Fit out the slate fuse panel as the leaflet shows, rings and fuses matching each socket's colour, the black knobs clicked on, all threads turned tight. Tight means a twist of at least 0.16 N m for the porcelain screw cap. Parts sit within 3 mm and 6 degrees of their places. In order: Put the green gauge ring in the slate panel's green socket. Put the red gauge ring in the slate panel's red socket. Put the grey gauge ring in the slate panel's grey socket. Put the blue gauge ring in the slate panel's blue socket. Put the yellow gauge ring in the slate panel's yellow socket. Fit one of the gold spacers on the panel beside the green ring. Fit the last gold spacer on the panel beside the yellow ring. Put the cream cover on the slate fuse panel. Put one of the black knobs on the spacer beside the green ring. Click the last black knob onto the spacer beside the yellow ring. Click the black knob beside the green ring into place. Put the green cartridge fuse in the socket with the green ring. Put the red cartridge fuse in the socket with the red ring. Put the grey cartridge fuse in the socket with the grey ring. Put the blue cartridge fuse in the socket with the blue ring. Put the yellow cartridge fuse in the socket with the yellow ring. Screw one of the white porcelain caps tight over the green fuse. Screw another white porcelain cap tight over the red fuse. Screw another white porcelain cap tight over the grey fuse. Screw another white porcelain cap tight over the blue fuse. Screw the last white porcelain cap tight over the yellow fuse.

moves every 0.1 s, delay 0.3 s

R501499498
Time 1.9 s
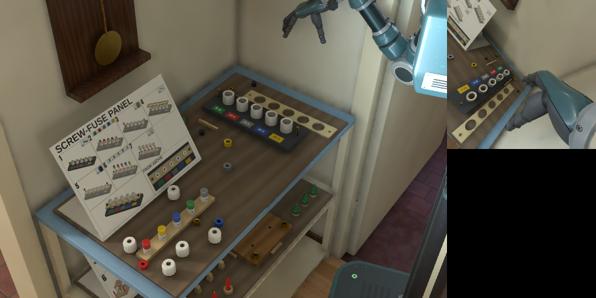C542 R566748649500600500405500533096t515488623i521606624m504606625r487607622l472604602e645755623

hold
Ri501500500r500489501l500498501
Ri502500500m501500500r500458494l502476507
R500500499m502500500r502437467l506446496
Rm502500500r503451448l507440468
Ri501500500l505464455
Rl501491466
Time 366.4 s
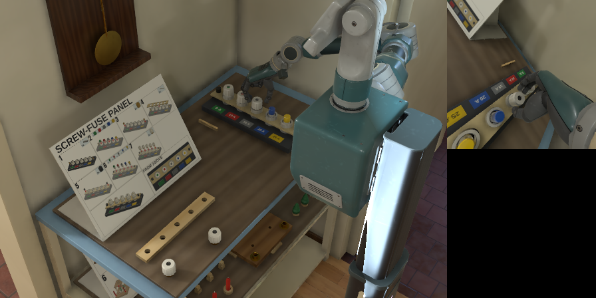C542 R531802642500600500400500505041t515519624i524575625m507574625r490541565l478539559e623726606

R501501498500447501500i500499500
R500501499500445500500t500506500i500494500m500495500
R500501499500446499500t500507501i500492501m500493501
R499500499500460499500t500505500i500498500m499498500
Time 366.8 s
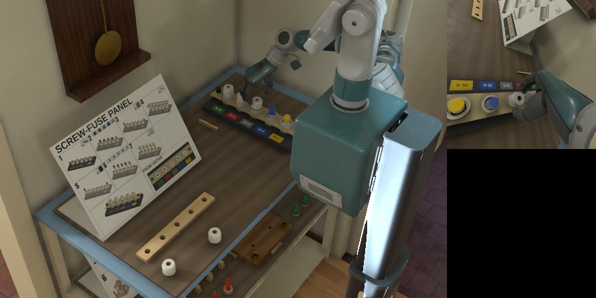C542 R531803642499600500418499443041t515519624i524574625m507574625r490540566l478539559e610735608

R501499498t500499500i500499500m500499500
R503499498501511499500t500506499i499495499m500498500
R503499498501538499500t500514497i499491498m500493498r500501498l501500498e543497499
R502499498501555499500t502522494i499489497m499491497r500500497
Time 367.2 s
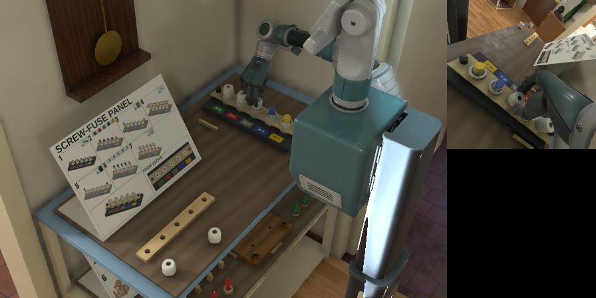C542 R530803643499600499459499409032t516524625i524570626m506570625r490540566l478539559e591737609

R501499498500560500500t504520494i499489497r500500497l501500497
R501499497500556500500m500491497r500500497
R501499497500549500500t505518495r500500497l500500498
R500499497500543500500m500491497r500500497l500500498
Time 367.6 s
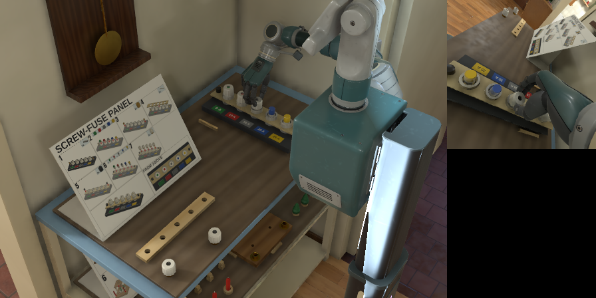C542 R531804642500600501419501442028t513526624i524568625m506568625r490540563l479539557e612735607

R500499497501539500500
R501499497501535500500t506518495r500501497l500501498
R500499497501533501500
R500500497500532501500
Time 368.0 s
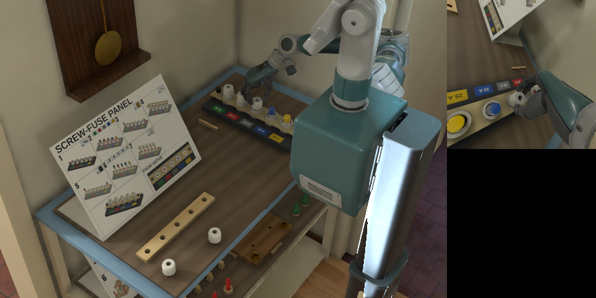C542 R531804642501600500400501503027t513526624i524568625m506568625r490540560l479540554e624728605

R500499496500533500500i498488497r500501498l500501498
R500499496500535500500
R499499496501536500500
R499500496501542500500r499502499
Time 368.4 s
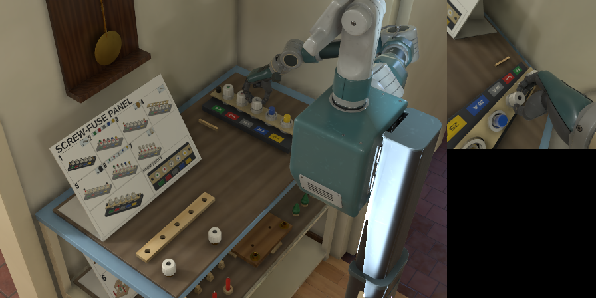C542 R531804642500600500411500547027t515526624i524568625m506568625r490541558l478541553e626727604

R499500497501551500500
R499500497501558500500
R499499497501560500500e458530502
R499499497500560500500
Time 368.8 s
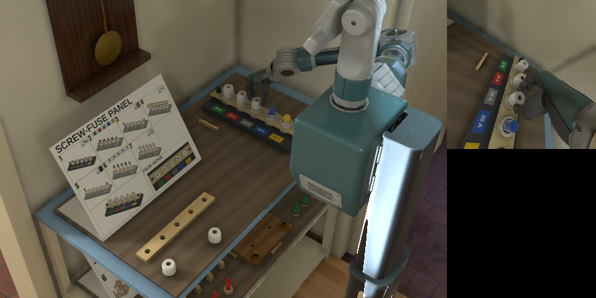C542 R531804642501600500448500585027t515526624i524569626m506568625r490543556l478541551e622733604

R499499497500560500500
R500499497501546499500
R500499497501524499500
hold
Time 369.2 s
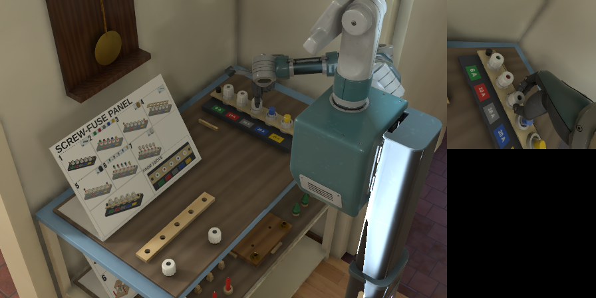C542 R531804642500600499536501593027t517526624i524569626m506568625r490543556l478541551e604745604

hold
Rt500518495
hold
hold
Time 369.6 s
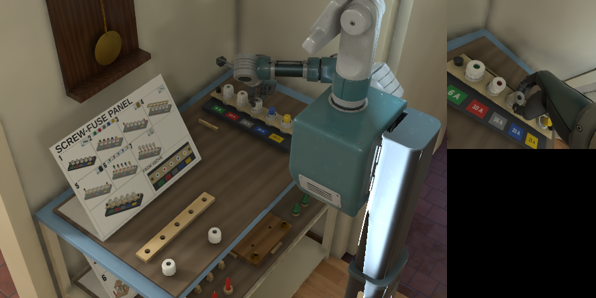C542 R531804641500600500555500584027t518526624i524569626m506567625r490543556l478541551e599748604

Rt500517495m500493498
R499499498500499500500t500508498i499494499m500497499
R499499498500498500500t500499500i500501500m499500500
Rm500501500
R500499498500496500500t500498500i500501500m500501500
R500498499500479500500t500498500i500501500m500502500
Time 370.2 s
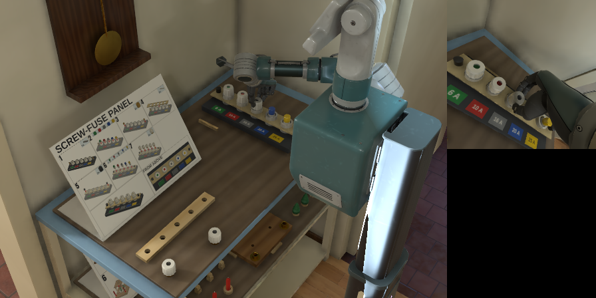C542 R531804641501600500554500584030t517525624i524571626m506569625r490543556l478541551e599748604

R500498499500460500500t500497500i500503500m500503500e537479505
R501497499500448501500t499496500i500504499m500505499r500499502l501498502
R501497499500445501500t498496500i500503499m500504500r500498506l501498505
R500497499500445501500r500499504l501498505
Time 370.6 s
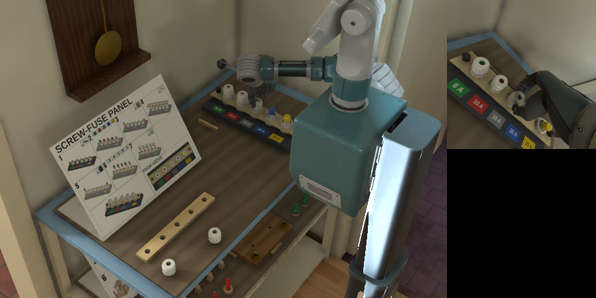C542 R531804641501600500520500598036t517522624i524573626m506572625r490543556l478541551e606744605

R499497499500446501500i499500500r500497504
R500497500500450501500r500498504l500500502
R500497500500454501500l500500502e517475500
R501497500500459501500
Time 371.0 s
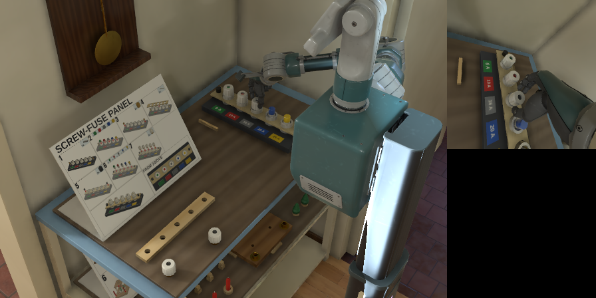C542 R531803641501600500448501585041t516519624i524575625m506575625r490540562l479539556e622733604

R500497500500464501500r500501502l500500502
R500498500500467501500
R500498500500468501500
R500499500500467501500
